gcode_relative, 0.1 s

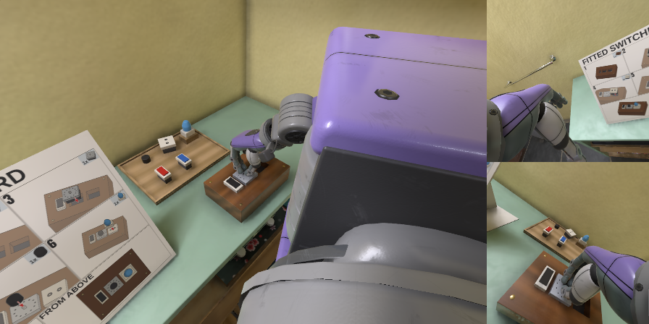R 242 -482 73, 3 0 -100, 90 -43 3, 4, tips 16 38 122, 23 56 124, 6 58 124, -10 40 66. L 419 194 266, 0 0 -100, -100 0 0, 96, tips 15 12 123, 21 -106 124, 4 -106 125, -13 -107 122. Base. Head -73 44. Camera 120 -77 503, 22 -69 -69, -95 -30 0

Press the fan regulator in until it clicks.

T1 G91 G1 X0.0 Y-0.3 Z-1.5 A0.1 B0.1 C0.0 S20.6
T1 M100 (thumb) -0.2 -1.4 0.6
T1 M100 (index) 0.1 1.4 0.1
T1 M100 (middle) 0.6 1.2 0.3
